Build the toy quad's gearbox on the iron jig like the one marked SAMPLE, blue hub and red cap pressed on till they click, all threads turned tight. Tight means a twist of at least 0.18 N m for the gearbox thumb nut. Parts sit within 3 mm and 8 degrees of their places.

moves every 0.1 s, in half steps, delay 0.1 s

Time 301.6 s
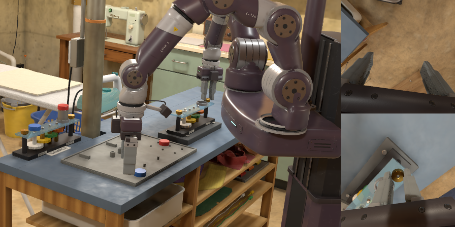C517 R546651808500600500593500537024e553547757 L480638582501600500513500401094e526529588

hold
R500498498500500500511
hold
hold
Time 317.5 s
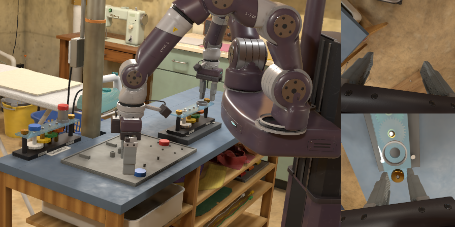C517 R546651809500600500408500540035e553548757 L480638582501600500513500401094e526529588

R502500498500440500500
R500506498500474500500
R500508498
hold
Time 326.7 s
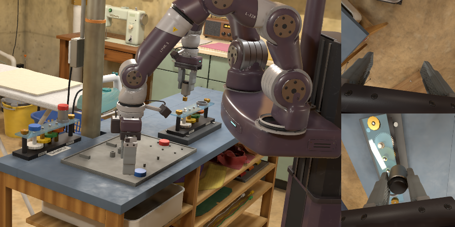C517 R524636787499600499414500550036e543530741 L480638582501600500513500401094e526529589

R571494551500500500500
R548508533
R525522516
R510516505
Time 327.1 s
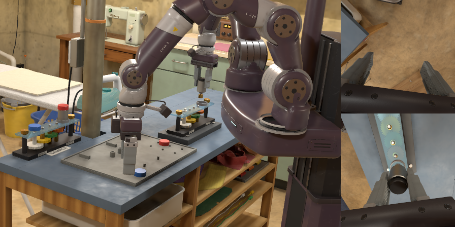C517 R539636798499600499414500551036e550533747 L480638582501600500513500401094e526529588

R504504500
hold
R502496498
hold
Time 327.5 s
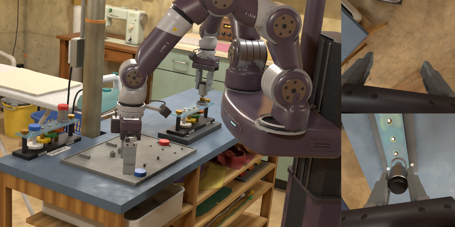C517 R540639799500600500414500551036e551535748 L480638582501600500513500401094e526529588

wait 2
R502500500
R502502500
R502504500
R502506498
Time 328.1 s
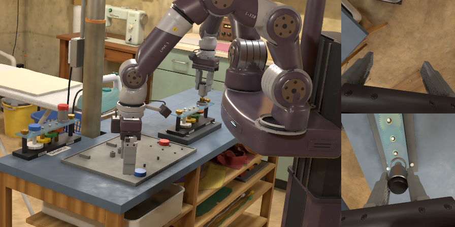C517 R540640799500600500414500551036e551536749 L480638582501600500513500401094e526529588

R502506498
R502506498
R502506498
R502508496
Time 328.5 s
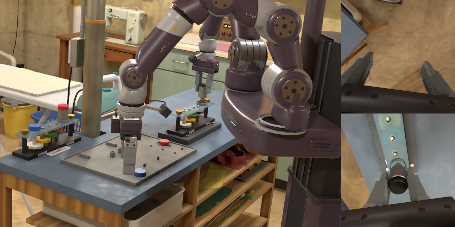C517 R540642800500600500414500551036e550537750 L480638582501600500513500401094e526529588

R500508498
R500506498
R502506498
R502506498
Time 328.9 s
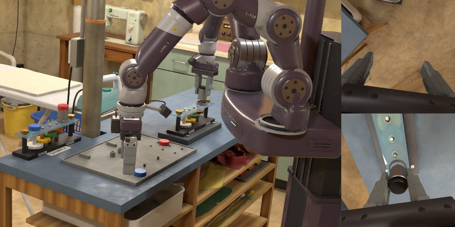C517 R540644799500600500414500551036e550539750 L480638582501600500513500401094e526529588

R502506498
R502506498
R502508498
R502508496
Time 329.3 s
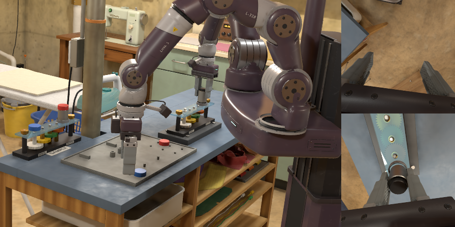C517 R540646800500600500414500551036e550540751 L480638582501600500513500401094e526529588

R502506498
R502506498
R502506498
R500504498
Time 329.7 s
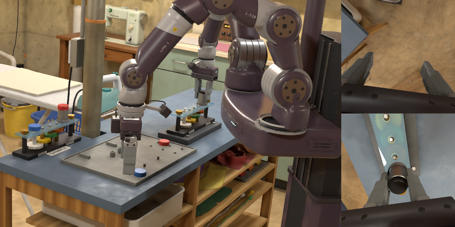C517 R540649799500600500414500551036e550541752 L480638582501600500513500401094e526529588

hold
hold
hold
R502498500500500500500
hold
